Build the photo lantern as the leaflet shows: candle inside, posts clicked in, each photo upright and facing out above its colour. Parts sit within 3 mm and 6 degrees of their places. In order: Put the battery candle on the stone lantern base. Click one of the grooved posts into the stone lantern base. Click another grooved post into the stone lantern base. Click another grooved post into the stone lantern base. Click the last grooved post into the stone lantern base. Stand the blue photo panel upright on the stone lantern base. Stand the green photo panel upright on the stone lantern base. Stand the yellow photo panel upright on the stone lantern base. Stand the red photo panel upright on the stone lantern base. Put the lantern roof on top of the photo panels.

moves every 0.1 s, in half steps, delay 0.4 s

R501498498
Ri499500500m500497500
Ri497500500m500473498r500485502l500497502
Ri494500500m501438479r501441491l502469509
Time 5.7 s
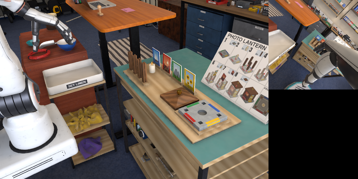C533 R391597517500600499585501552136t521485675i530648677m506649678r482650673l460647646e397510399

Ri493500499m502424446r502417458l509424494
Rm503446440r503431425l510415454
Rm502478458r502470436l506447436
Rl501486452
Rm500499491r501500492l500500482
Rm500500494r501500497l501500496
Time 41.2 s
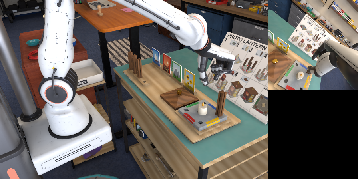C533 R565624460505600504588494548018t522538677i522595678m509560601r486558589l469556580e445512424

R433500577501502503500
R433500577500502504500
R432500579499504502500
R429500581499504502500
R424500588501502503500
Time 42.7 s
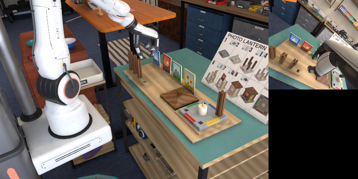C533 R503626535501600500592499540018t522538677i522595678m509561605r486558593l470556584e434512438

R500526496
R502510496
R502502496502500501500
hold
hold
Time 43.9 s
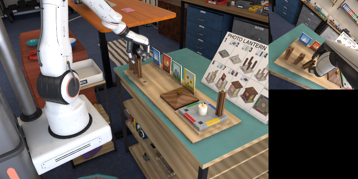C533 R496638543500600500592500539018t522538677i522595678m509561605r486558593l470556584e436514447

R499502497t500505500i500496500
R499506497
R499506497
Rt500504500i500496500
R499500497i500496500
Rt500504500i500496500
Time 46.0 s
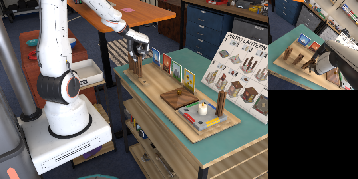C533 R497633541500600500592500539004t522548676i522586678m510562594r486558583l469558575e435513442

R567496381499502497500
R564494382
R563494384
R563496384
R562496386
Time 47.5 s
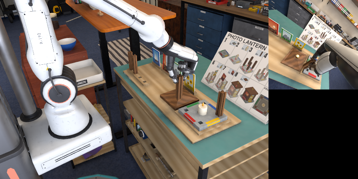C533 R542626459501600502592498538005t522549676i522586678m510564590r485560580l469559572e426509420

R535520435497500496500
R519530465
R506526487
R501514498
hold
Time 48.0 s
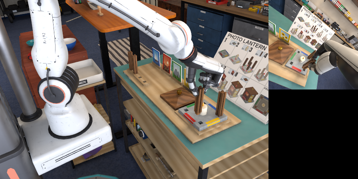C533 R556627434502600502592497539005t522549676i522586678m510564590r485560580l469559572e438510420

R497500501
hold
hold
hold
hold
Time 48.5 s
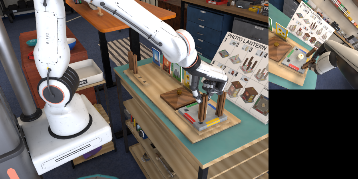C533 R557631432503600501592497538005t522549676i522586678m510564590r485560580l469559572e441511419

R496498503
hold
hold
R500500500
hold
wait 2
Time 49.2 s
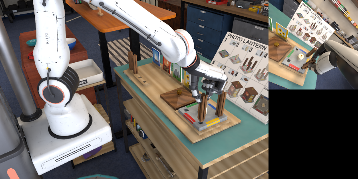C533 R557631433503600501592497538005t522549676i522586678m510564590r485560580l469559572e440511420

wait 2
R498504499502500501500
R496510498501498503500
R498512499
R498510499
R498512499
R498514499
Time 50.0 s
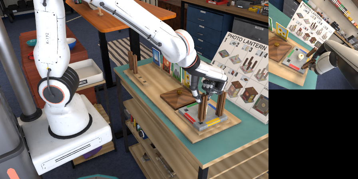C533 R557632433502600502592497539005t522549676i522586678m510564590r485560580l469559572e442511419

hold
hold
hold
hold
R500502500t503522492i504479492
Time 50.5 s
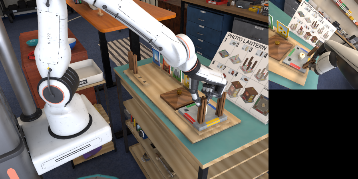C533 R557636432502600501592498539005t522549676i522586678m510564590r485560580l469559572e444511419

R500508500t504530489i505471489
R498516499t504531488i506470488
R498520499
R496522500i504469487r500501499
hold
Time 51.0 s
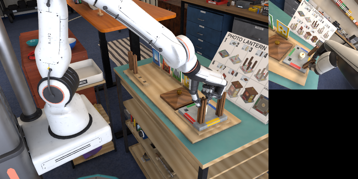C533 R557636433502600502592498539004t522549676i522585678m510564590r485560580l469559572e444511419

R495508502
R497500501
R500494500
R498490499
hold
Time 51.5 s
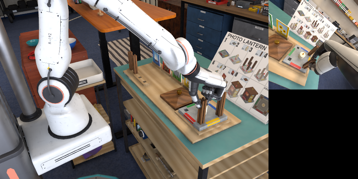C533 R557637432502600502592497539003t521550676i523585678m510564590r486561579l469559572e445512419

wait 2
R500492500t502516495i502484495
R500494500t500501500i500500501
Rt500499500i500501500
Rt500499500i500501500
Rt500499499i500502499
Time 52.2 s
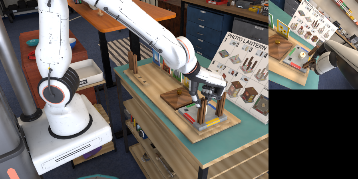C533 R557637433501600502592498539004t521549676i523586678m510564590r486561579l469559572e444511419

R498496499t501499499i500502499
R498474499t501492500i499507500m500498504r500498505l501498503
R495450502m500499505l501496505
R486436520m499498510r500496506l501497508
R473436545i499501500m499500507r500498507l500499505
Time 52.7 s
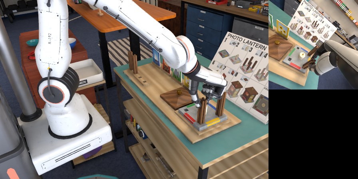C533 R557636433502600502592498539009t520546676i523588678m510564590r486561579l469559572e444511419

R455460576r500499506l501500503
R444490602m500500503r500501505l501500502
R440504609m500500503r500500503l501500502
R441504607m500500503r500500503l500500503
R441502603m500500503
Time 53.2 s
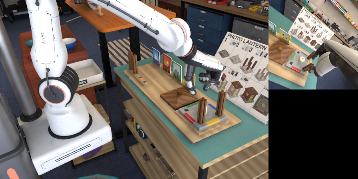C533 R551622442502600502592497539019t521538676i522595678m509562599r486557589l469556580e431510421

R446502596501500503500m500500503
R447502594m500500503l501500501
R445502598
R445502598
R442504605
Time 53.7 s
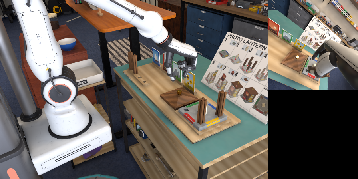C533 R536623471502600500592498539018t521538676i522595678m509561604r486557594l469556584e422510419

R439504611
R438504613
R437504612
R437504610
R439504611503500504500
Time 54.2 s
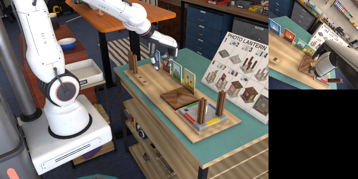C533 R521624499502600500592499539018t521538676i522595678m509561605r486557594l470556584e425509420

R438504613
R437504610
R437502610
R440508604501500503500
R451524585
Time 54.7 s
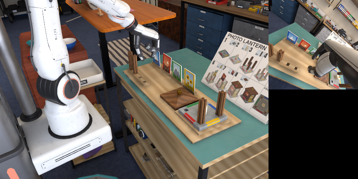C533 R504625530501600500592499539018t521538676i522595678m509561605r486557594l470556584e432511433

R465540561
R485548528
R497546505
R503532495
R503516495
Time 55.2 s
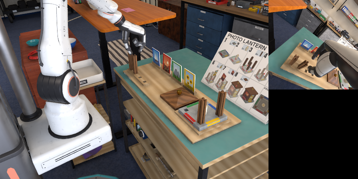C533 R490630556500600499592500539018t521538676i522595678m509561606r486557594l470556584e435516452

hold
hold
hold
hold
R499498497
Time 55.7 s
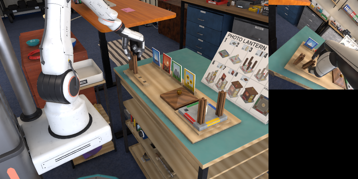C533 R490638557500600500592500539018t521538676i522595678m509561606r486557594l470556584e436518456

hold
R500498496
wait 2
R500502496
R498506495t500504500i500495500
R498506495
R499502497i500495500
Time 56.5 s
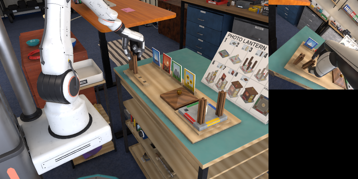C533 R490638557500600500592500539018t521538676i522595678m509561606r486557594l470556584e436517456

R501500498t500503500i500495500
Ri500495500
Rt500503501i500495500
Rt500503500i501494500
Rt500504500i501494500
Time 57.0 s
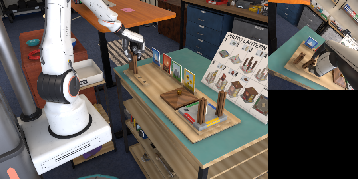C533 R490640557500600500592500539011t521542676i522589678m509562606r486557594l470556584e436518456

Rt500504499i501496499m500500499
Rt501512497i502489496m500500496r500501497l500500497
Rt502519494i503483493m500499495r500500496l501500496
Rt502520494i503481493m500500495r500500496
R499496497t502521494i503480493m500500495r500500496l501501496
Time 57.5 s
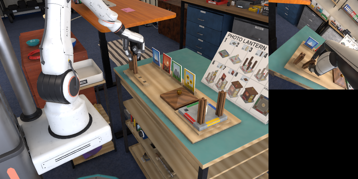C533 R490640557500600500592500539007t522544677i523584679m509562606r486557594l470556584e436518456

R499480497m500500495r500500496
R503462495m500500496r500501496l501501497
R513446482m500500496r500501496l500501497
R529444463m500500496r500501496l500501497
R555460435m500500496r499501496l500501497
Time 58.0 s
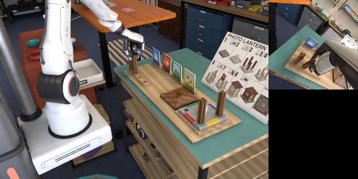C533 R490638556500600500592500539004t522546676i523583678m509562598r486557587l470556578e436517455

R576482412501500498500m500501496r499501496l500501497
R585490403
R585490403m500502498r500502498l500501498
R586490401
R584490400
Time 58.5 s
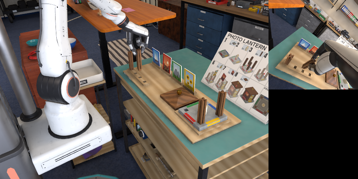C533 R501628543500600500592500539005t522546677i523583678m509562591r486559581l470558574e436513443

R583490402499502497500
R586490401
R585490403
R585490403
R586490401
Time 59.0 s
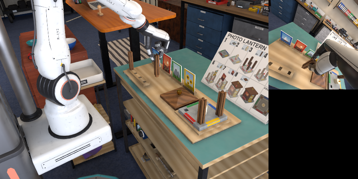C533 R524625517500600501592499539006t522546677i523583678m509564589r486560580l469559572e435511431

R583492402
R583498402499502497500
R585504403
R581506408
R574512413499500497500
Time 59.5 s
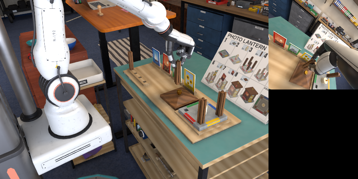C533 R548623490500600502592499539006t522546677i523583678m509564589r486560580l469559572e439511427

R550522440
R528532464
R509528486
R499518497
R497508501499500497500
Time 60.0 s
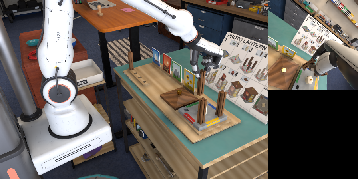C533 R568627467501600502592498538006t522546676i523583678m509564589r486560580l469559572e450513427

R497502501499500497500
hold
Rt503520494r499501499
hold
hold
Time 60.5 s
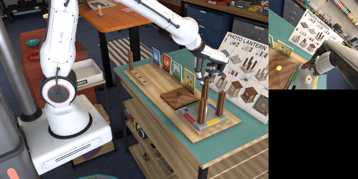C533 R569631465502600502593497538006t522546676i523583678m509564589r486560580l469559572e453514427

hold
R497498501
hold
hold
hold
hold
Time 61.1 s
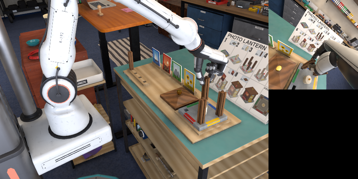C533 R569631466503600501593497538006t522546677i523583678m509564589r485561579l469559572e453514427

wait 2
R501502498499500502500
R503508499497498505500
R501510498
R498508499
R498510499
R498512499
R498508499
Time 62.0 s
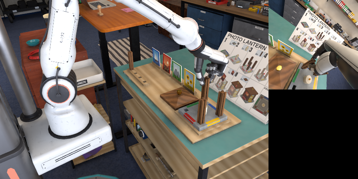C533 R570633466500600500592500539006t522546677i523583678m509564589r485561579l469559572e455515427

R498502499
hold
hold
R498500499t504524492i503477491r500501500l500500501
R498506499t505531488i505469487
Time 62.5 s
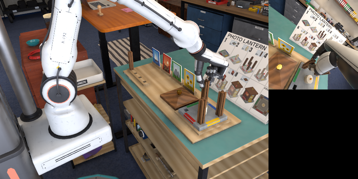C533 R570635466500600500592500539006t522546677i523583678m509564589r485561579l469559572e456515428

R498514499t505533487i506468486
R498520499i506467486l501500500
R496520498t504532488
Rt502532488
R496510500
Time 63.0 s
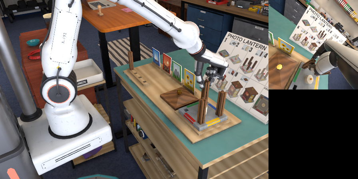C533 R570636466500600500592500539005t523547676i522583678m509564589r486561579l468559572e457515428

R496502500
R496496500
R497492501
hold
R498492499
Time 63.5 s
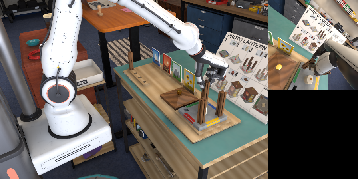C533 R570637466501600500592499539005t523547676i524583678m509564589r486561579l469559572e457515428

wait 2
R498494499t501517495i502483494
R498496499t500500499i500499500
Rt500499500i500501500
Rt500499500i500501500
Rt500499500i500502499
R498494499t500498500i500502500
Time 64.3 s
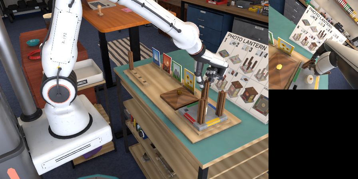C533 R570636466500600500592500538006t523547676i524584678m509564589r486561579l469559572e456515428

R498474499t500492500i499510500m500497504r500497504l501498504
R495452502t499493500i498509500m500499505r500498504l500498504
R484436515t499497500i498506499m499499511r500497509l501497508
R469434534t499500500m499500509r500499506l501499505
R445458560m500500504l501500504
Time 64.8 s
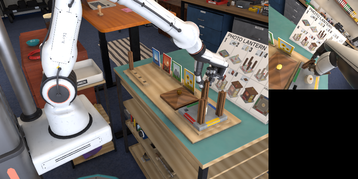C533 R570635466500600500592500539011t523543676i524587678m509564589r486561580l469559572e455515428

R428490583i500499500m500500503r500500503l501500502
R421504593m500500503r500500503l500500502
R418502594r500500503l500500502
R417502596m500500503r500500503l500500502
R417504596r500499502
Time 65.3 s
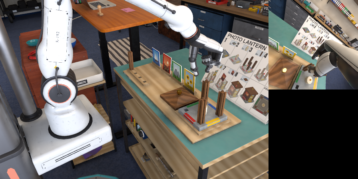C533 R561622476501600500592499539019t522538676i522596678m509562600r486558589l469556581e444512427

R418504594l501499501
R419502592l501499501
R421502593
R420504595
R420504595
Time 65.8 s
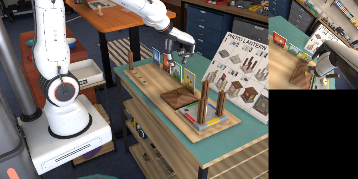C533 R539623503501600499592499539019t522538676i522595678m509561605r486557593l469556584e437511430

R422504591
R419504592
R420504591
R419502592
R419502592
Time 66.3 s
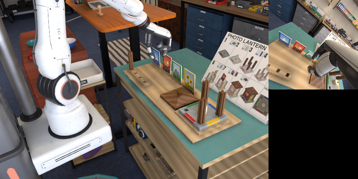C533 R518624529501600499592500539019t522538676i522595678m509561605r486557594l470555585e437512437

R421502593
R423506590
R438522570
R454540551504500502500
R477548525
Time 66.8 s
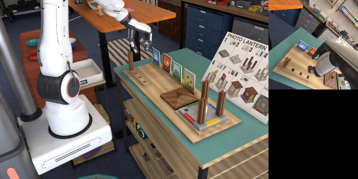C533 R496625555500600499592500539019t522538676i522595678m509561605r486557594l470555585e436516452

R495546506
R502532496
R502516496
R500504496
hold
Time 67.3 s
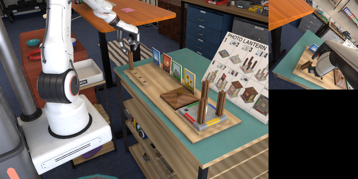C533 R483634571500600499592500538019t522538676i522595678m509561605r486557594l470555585e435522464

hold
R501498498
hold
R501502498t500504500i500496500
R500506496500498500500
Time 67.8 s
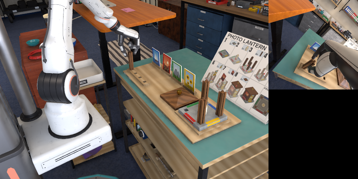C533 R483638571500600500592500539019t522538676i522595678m509561605r486557594l470555585e435522465

R500506496t500504500i500496500
R502504496t500504500i500496500
R501502498i500496500
Rt500503500i500495500
Rt499504500i500495500
Ri500495500
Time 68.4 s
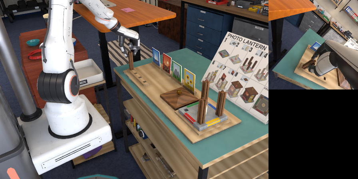C533 R484640570500600500592500539011t522543676i522591678m509561605r486557594l470555585e436522465

Rt499500500i500499500
Rt501507498i501492498m500500499r500500498l500501498
Rt502515495i502485495m500500495r500500496l501500496
Rt502520494i503481493r500500496l501501496
Rm500500495r500500496l501501496
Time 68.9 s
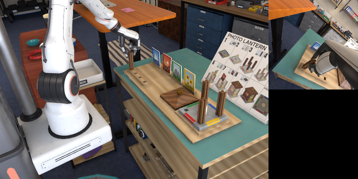C533 R484640571500600500592500539007t521545677i522586679m509561605r486557594l470555585e436522466

Rt502520494i503481493m500500496r500500496l501501496
R499488497m500500496r500501496
R499472497m500500496r500501496l500501497
R503454488m500500496r500501496l500501497
R513444473m500500496r500501496l500501497
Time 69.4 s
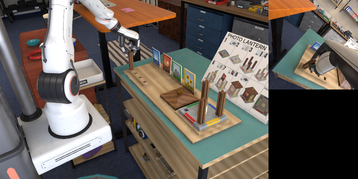C533 R484640571500600500592500539004t522547676i522584678m509562599r486557588l470557579e436522466

R530450446m500500496r500501497l500501497
R548474412m500501496r499501497
R559492393
R562496387500502500500m500501498r499502499l500501499
R561494389499502497500
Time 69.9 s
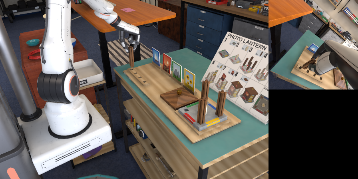C533 R487629565500600500592500539004t522547676i522584678m509562592r486558582l470558574e435518457

R561494389
R561496389
R561496389
R561494389
R562494387
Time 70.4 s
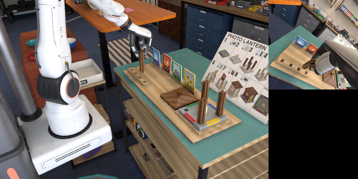C533 R503628535501600501592499539005t522547676i522584678m510564589r485560580l469560572e434511436

R561494389499502497500
R562496387
R561496389
R555494396i503482494r500501499
R553494401
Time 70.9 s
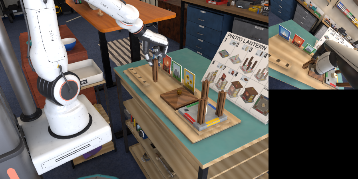C533 R520627505501600502592499539005t522547676i522584678m510564589r485560580l469560572e428510423

R551496405
R551496409
R551496411
R550496408497500496500
R540508424
